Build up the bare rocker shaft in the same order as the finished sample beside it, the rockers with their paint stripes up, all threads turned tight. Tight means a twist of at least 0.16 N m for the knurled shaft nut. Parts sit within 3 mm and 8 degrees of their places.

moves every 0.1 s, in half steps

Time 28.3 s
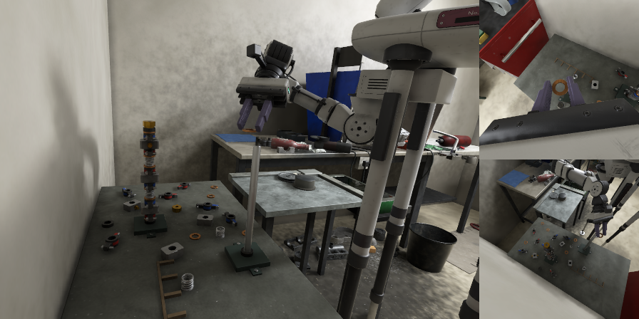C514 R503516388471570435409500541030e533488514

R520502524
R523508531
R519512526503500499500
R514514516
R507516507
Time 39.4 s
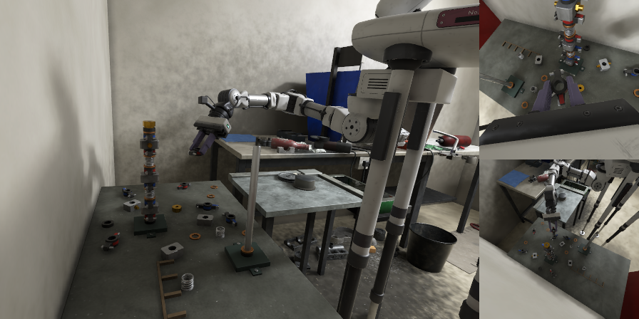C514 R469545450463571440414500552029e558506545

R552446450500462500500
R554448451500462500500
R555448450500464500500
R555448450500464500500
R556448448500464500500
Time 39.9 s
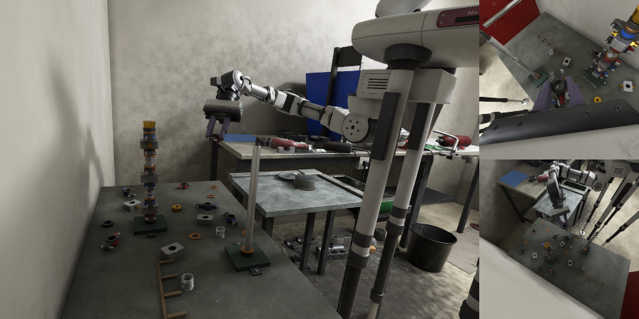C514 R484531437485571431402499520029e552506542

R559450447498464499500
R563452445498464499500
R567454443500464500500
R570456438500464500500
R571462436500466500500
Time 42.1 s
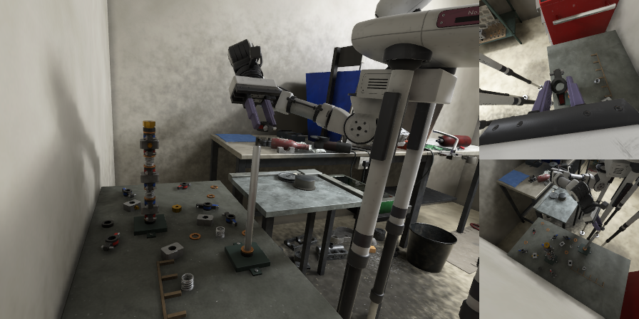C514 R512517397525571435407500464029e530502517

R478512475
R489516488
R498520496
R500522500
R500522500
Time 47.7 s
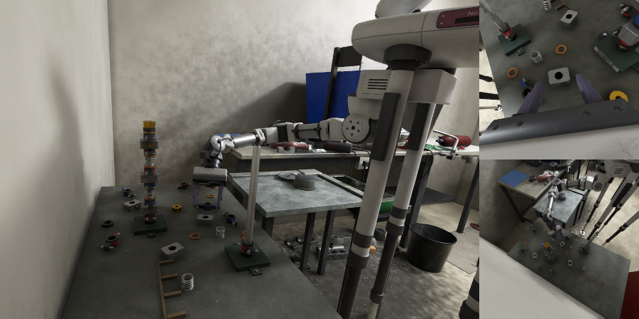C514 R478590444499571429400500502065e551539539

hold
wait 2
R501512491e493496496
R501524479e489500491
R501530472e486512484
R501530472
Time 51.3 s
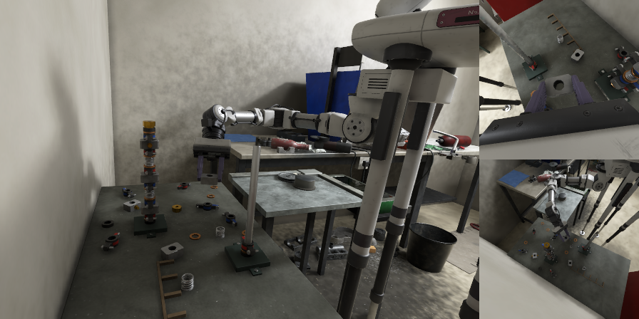C514 R481559429502571430400499496047e542521534

R517396466500482500500
R520396465498482499500
R523396463498482499500
R524398461500482500500
R528402459500482500500
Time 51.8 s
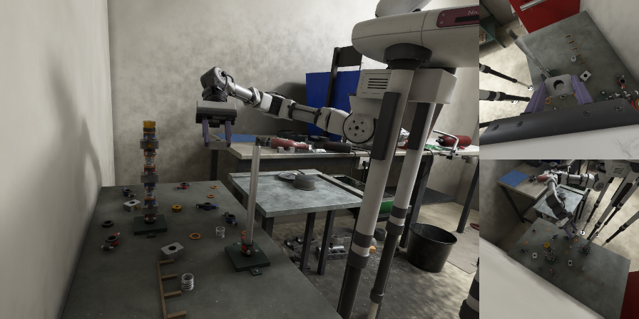C514 R486531419514571431402499479047e535509526

R537408452500482500500
R546416446500484500500e482450458
R557438436500486500500e483458459
R562462428498488499500e483470459
R558490426498492499500
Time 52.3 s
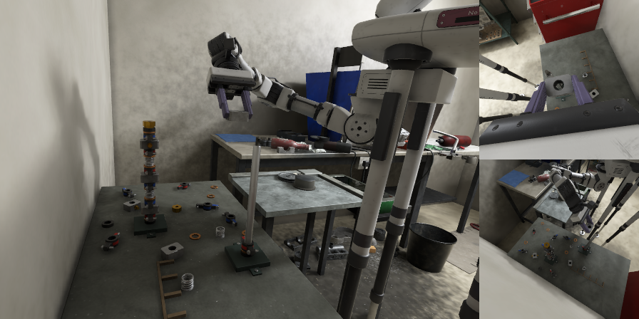C514 R499512403524571434406499466047e530497515

R554508430
R544516441
R534518453500500500500
R524516465
R516512475
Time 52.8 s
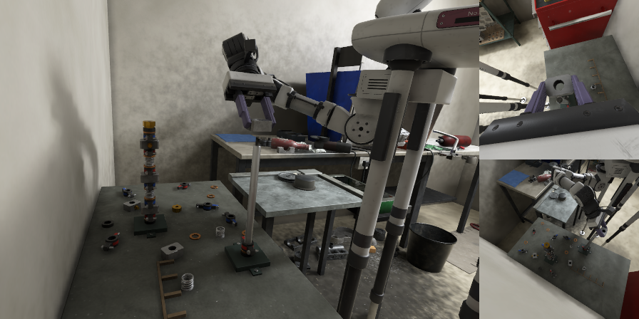C514 R510515388525571434407500464047e526495508

R510506488
hold
hold
hold
R498500499
hold
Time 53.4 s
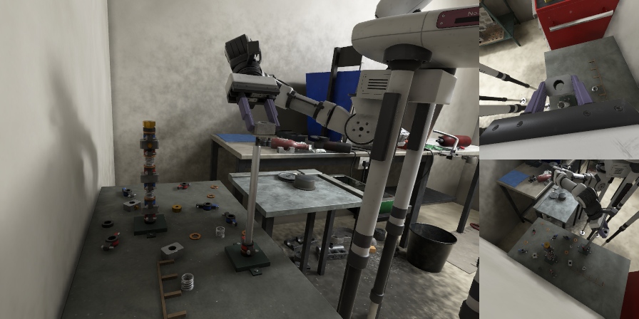C514 R511516386525571434407500464047e526495507

hold
hold
R498502518
R496502533
R495506537
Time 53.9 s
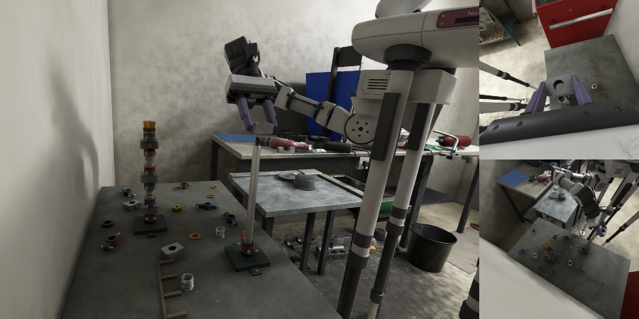C514 R510517391525571434407500465047e527496510

R496510533
R498512522
R498514511
R501520503
R500526500
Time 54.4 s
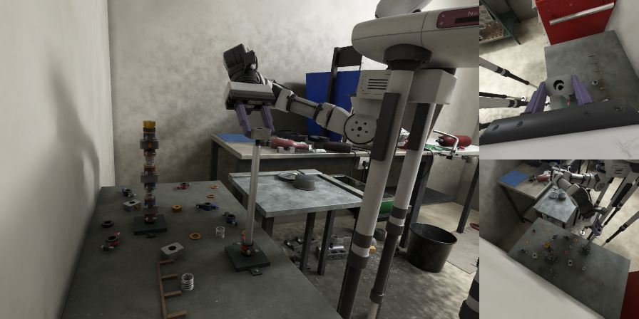C514 R510521394525571434407500464047e529499514

R500524500
R500518500
R500512500
R500512500
R499514502
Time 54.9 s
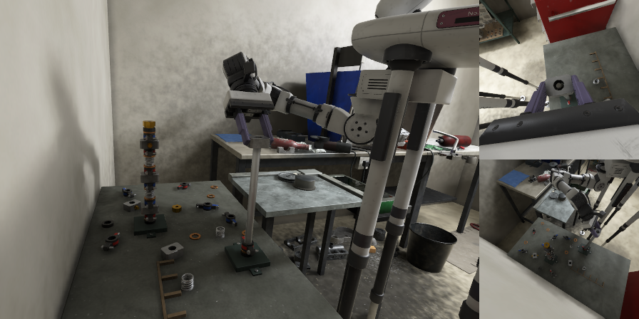C514 R510526394525571434407500464047e528502515

R499518502
R500530500
R500544500
R500560500
R499576502
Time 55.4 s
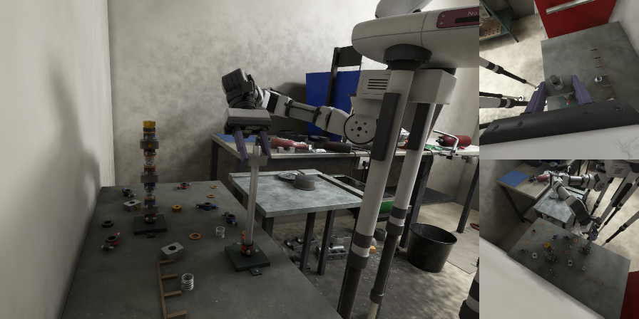C514 R510537395525571434407500464047e528507516

R499592502
R499604502e501546510
R499610502e500548504
R500610500
R498610499
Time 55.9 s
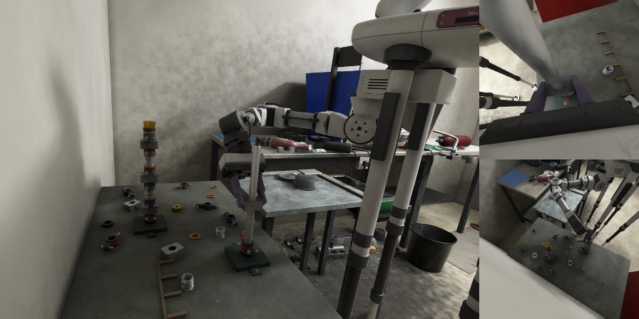C514 R510566395525571434407500464047e528520517

R500606500
R499588502
R499566502
R497544501
R498526499
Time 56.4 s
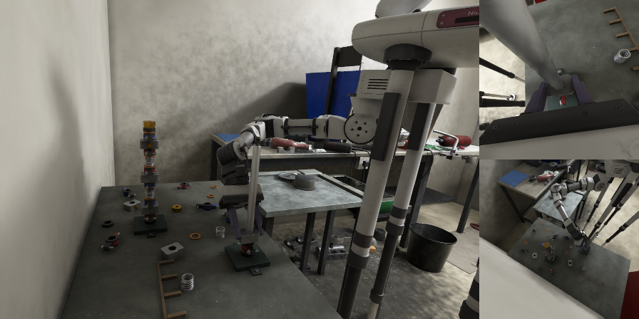C514 R510585395525571434407500464047e528531516

R499516502
R499510502
R499506502500500500500
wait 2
R499506502502500501519
hold
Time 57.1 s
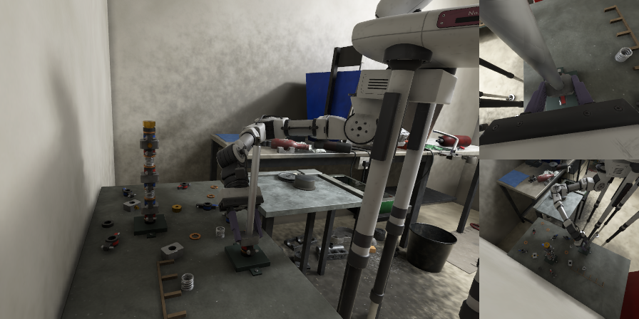C514 R510586395525571434407499464047e528532516

hold
hold
R501498498500500500500
hold
R496488510
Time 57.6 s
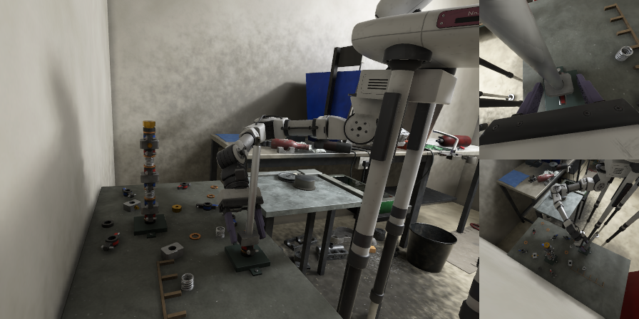C514 R510587395525571434407499464066e528532516

R490468527
R480450547500502500481
R473440561500508500500
R469434568500518500500
R467432567498528499500
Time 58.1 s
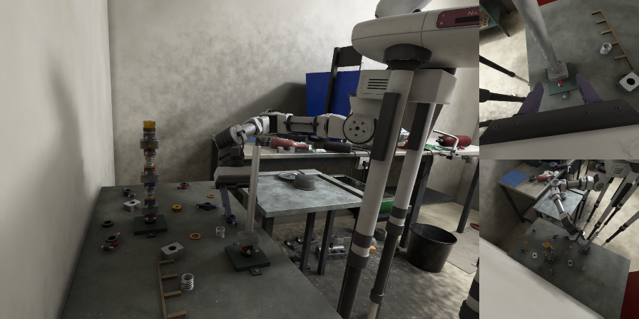C514 R504574408520571432404499471056e535526526

R466432561500534500500e547446558
R469432554501536498500e544440547
R472434548501536498500e546440543
R474440545500536500500e546440536
R477444544500536500500
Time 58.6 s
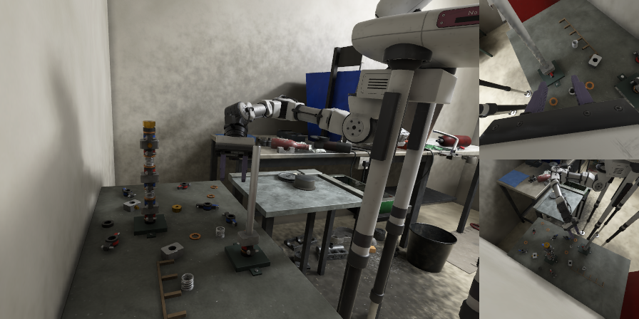C514 R497556423497571430400500504047e547511539

R477446544500536500500
R477448547500536500500
R481454549500536500500
R482462555500536500500
R483472560500536500500
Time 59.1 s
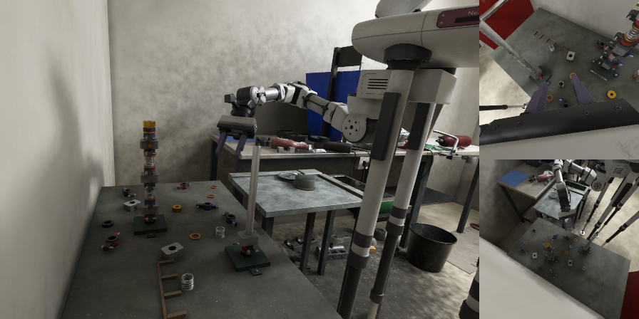C514 R491543436474571435407499537047e562494545

R488488564500536500500e562460518
R492506566500538500500e557486522
R495526561500538500500e546510524
R496542554500536500500e536522522
R499554547500536500500e527518517
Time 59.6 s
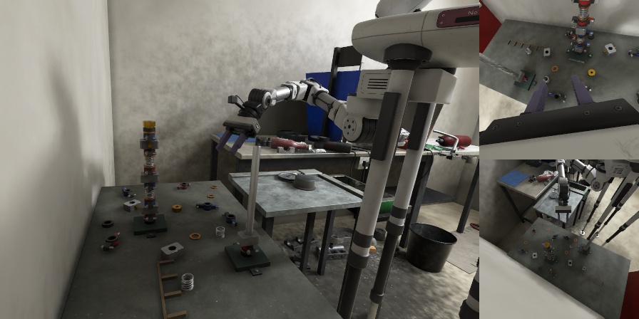C514 R490546453453571447425499566047e576492551

R499562542500538500500e516510508
R498568537500538500500e503520507
R499572532500536500500e494548510
R496576528500536500500e484582511
R491580525500538500500e478602509
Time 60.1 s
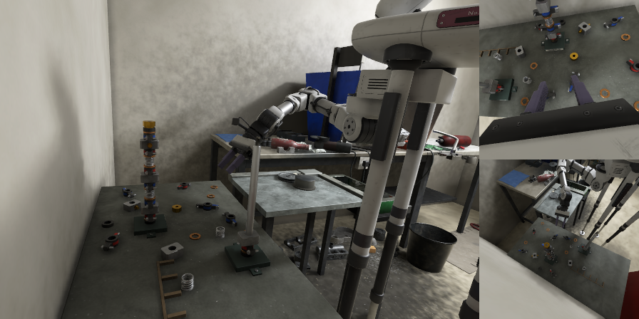C514 R489565462438571466451500587047e577503554

R490582520500536500500e475606503
R486580515500532500500
R485572509502524501500
R483562504502516501500e479562489
R486548500
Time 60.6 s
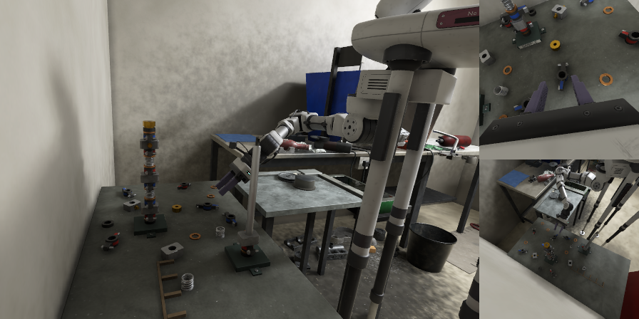C514 R486585466431570482475500597047e570527553

R488536500
R491522499
hold
hold
hold
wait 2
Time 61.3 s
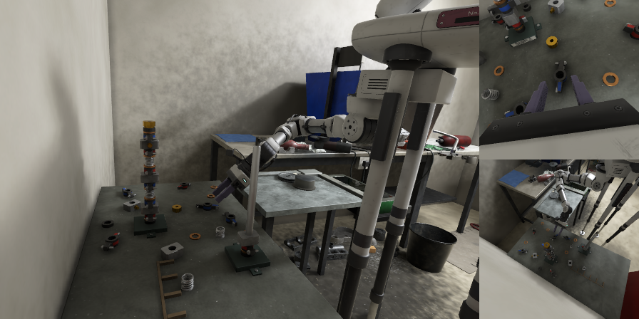C514 R484590466431570483476499597047e569531552

R489510498500498500500
R478522498498496499500
R472530496499496497500
R473530495
R477524495500498500500e481508488
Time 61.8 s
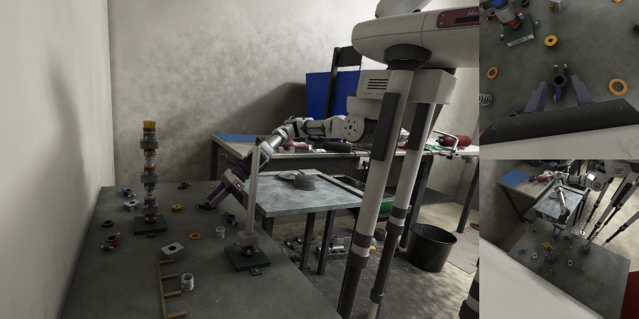C514 R479595465432571481473500596047e566534550

R484518495
R489510498
R495504497
hold
hold
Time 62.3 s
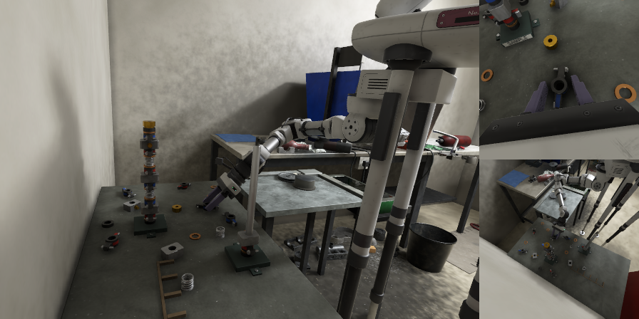C514 R476598464432571481473500596047e564535548

R499500502502500501460
R499500502500500500460
R500500500500500500460
R500500500500500500460
R500500500500500500471
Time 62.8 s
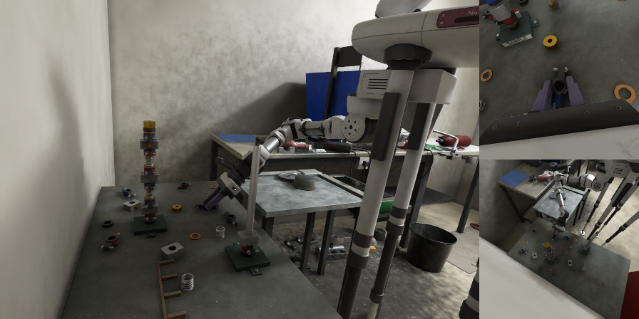C514 R476598464432571481473500596028e564535548

hold
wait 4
R500474500
R501446498500498500500
R506424494500488500500e501424510
R510412488500478500500
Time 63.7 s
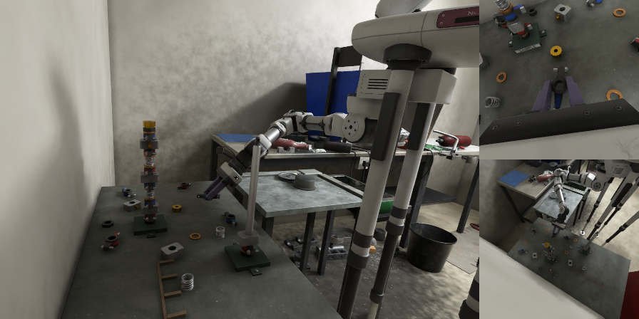C514 R477586464433571477467500595028e564527550

R516414479500470500500
R521422473500464500500
R524430470500464500500e513396494
R525436468500464500500
R524442465500462500500e511414483
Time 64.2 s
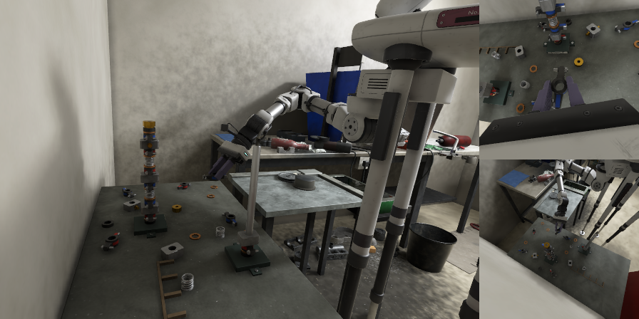C514 R482566456444571458439499579028e567499549

R525446468500462500500e513452491
R525448468500464500500e510482499
R524450470498464499500
R523454467498464499500
R525454468500464500500
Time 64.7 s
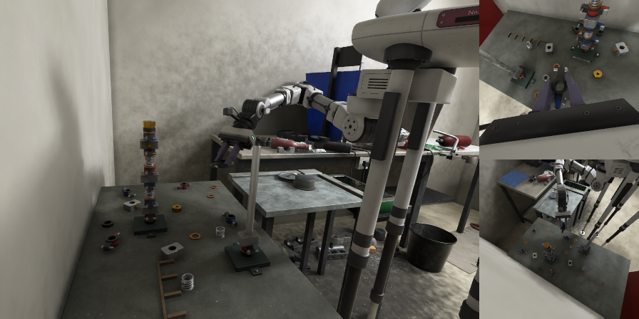C514 R489553447462571442416500555028e569495549

R525454468500462500500
R525454468500462500500
R525456468499464502500
R526456467499464502500
R525456468500464500500
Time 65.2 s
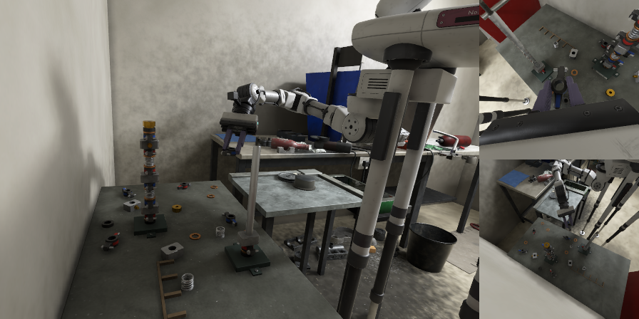C514 R495540438483571432403499523028e563504548

R525456468501464498500
R526456467500464500500
R526454467500464500500
R524452465498464499500
R524452465498464499500
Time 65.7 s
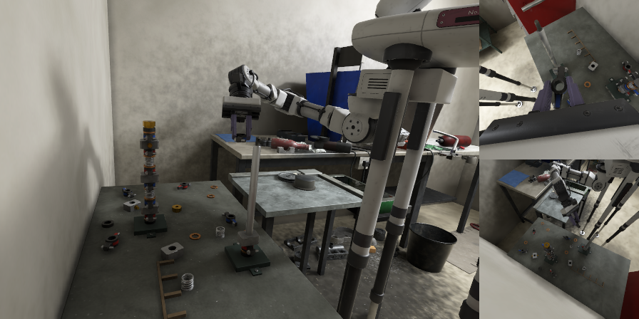C514 R502528429507571430401500490028e551506541

R525452464500464500500
R526452462500464500500
R528450459500464500500
R528452456500464500500
R528464452500468500500
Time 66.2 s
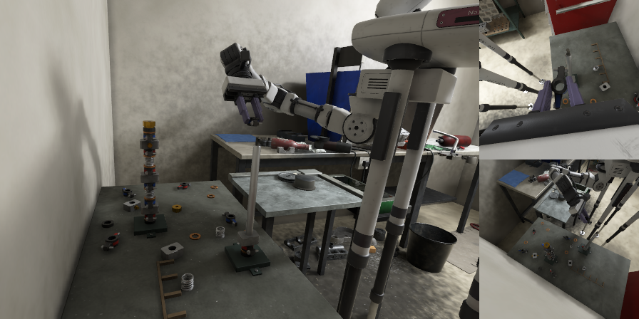C514 R509515418530572437410500457028e538503528

R529480450500474500500
R529496454500478500500
R526506462500482500500
R520510472498486499500
R513510480498492499500e491500485
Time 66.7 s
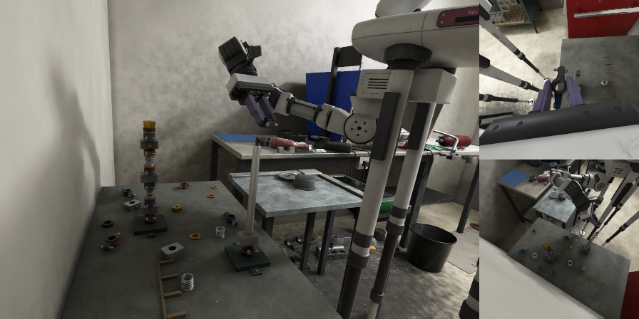C514 R515515407541571443418500442028e530503517

R506506490500496500500
hold
hold
hold
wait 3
R489500476
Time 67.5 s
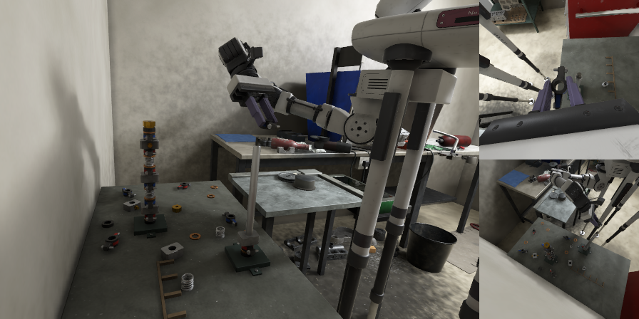C514 R516516406541571443419500441028e529502516

R479502454
R476506447500498500500
R479510454
R488512471
R494516487
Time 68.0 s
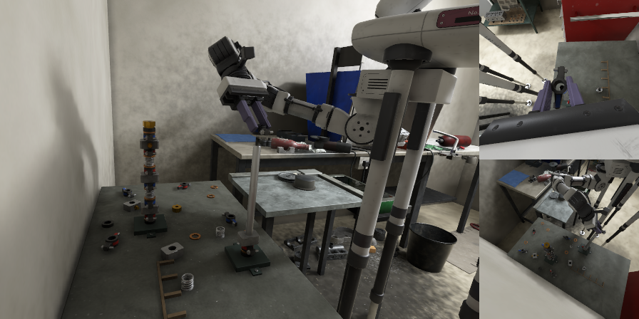C514 R510518395542571444420500441028e524502506

R498520496
R498524499
R500522500
R500518500
R500514500
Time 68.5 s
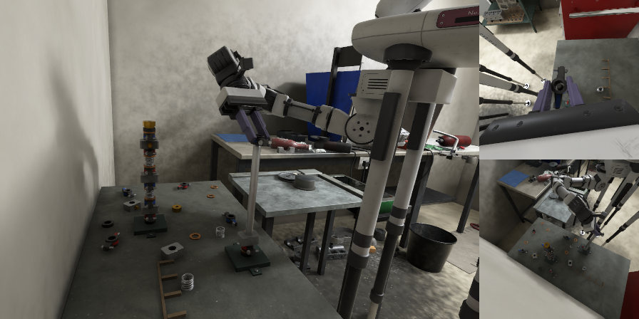C514 R510524395541571444420500441028e523505506

R499512502
R499512502
R500518500
R500532500
R500542500
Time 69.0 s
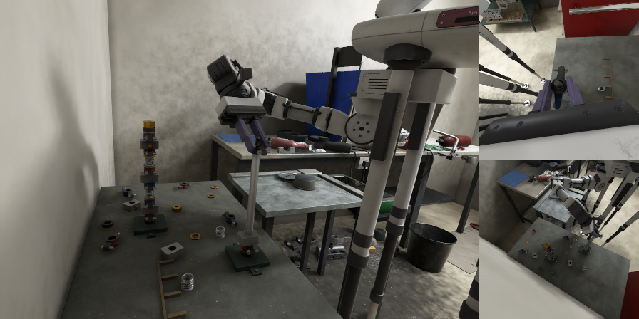C514 R510530395541571444420500441028e523508507

R499560502
R500576500
R499594502
R497604501e500548507
R497608501e502550504
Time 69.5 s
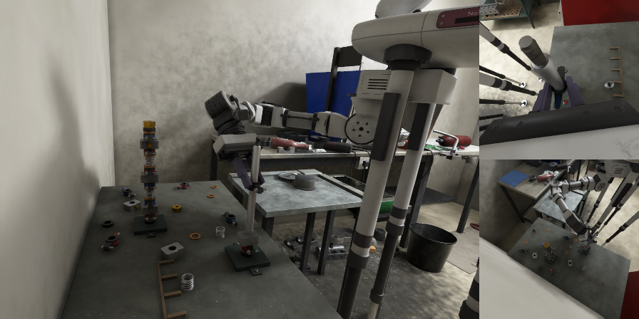C514 R510554395542571444420500440028e523519509

R497608501500500500500e503554502
R497606501e504554500
R497600501e504548498
R497572501e504532500
R497544501
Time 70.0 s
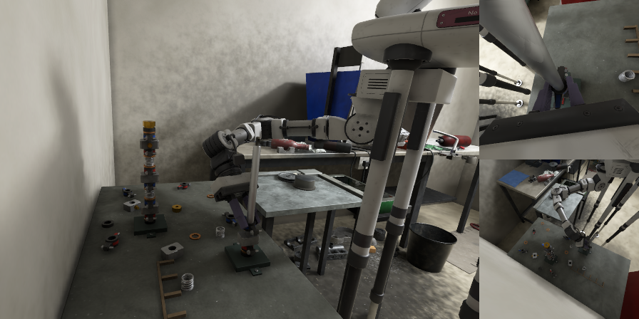C514 R510578395542571444420500440028e524532509

R497520501
R497510501
R497506501
R497506501
hold
R497504501
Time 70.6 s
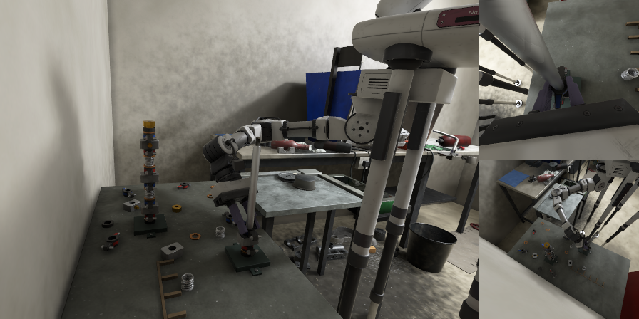C514 R510581395542571443420500440028e525534509

hold
hold
R497504501500500500519
hold
hold
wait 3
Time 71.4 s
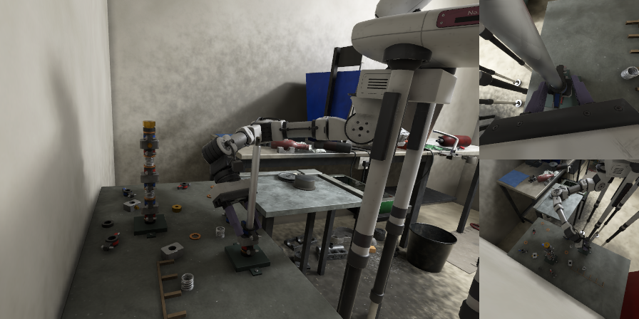C514 R510581395542571443420500440047e525534509

R496488507
R484470521
R473456535500502500500
R465452544500504500500
R453464553500512500500
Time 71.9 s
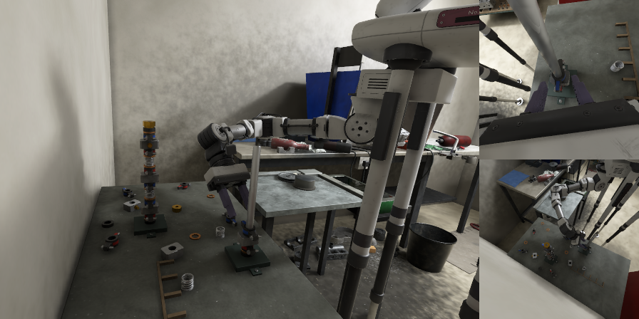C514 R504572403540571442418500442047e526531513

R439482559500522500500
R431504561500528500500
R429520557500532500500
R431532549500534500500
R433538543500534500500
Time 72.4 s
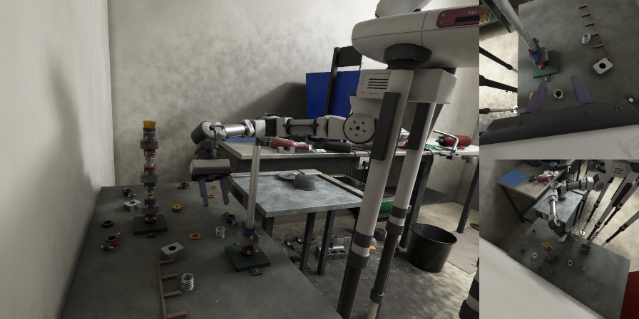C514 R486576418523571433406500467047e533531523

R438542539500532500500
R445544531500526500500
R455544523500522500500
R466540512502516501500
R479534503502512501500
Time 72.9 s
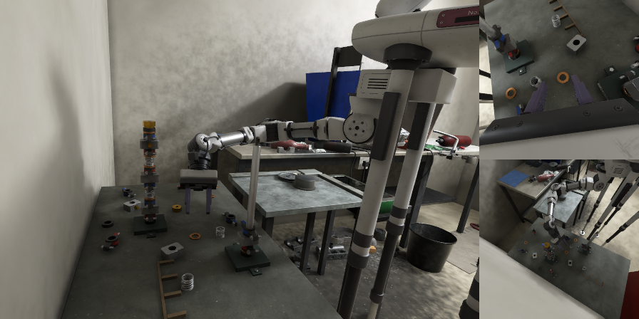C514 R474587425509571430401500487047e536536525

R490526496e499504497
R495516497500504500500
R498506499
hold
hold
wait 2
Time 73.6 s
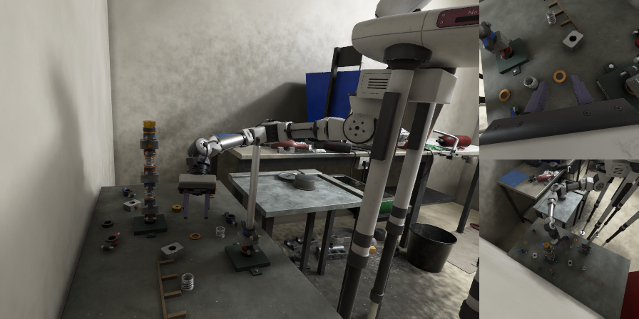C514 R473590425507571430401500490047e536537525

R503514488
R505526477
R506534468
R504534467
R504530472
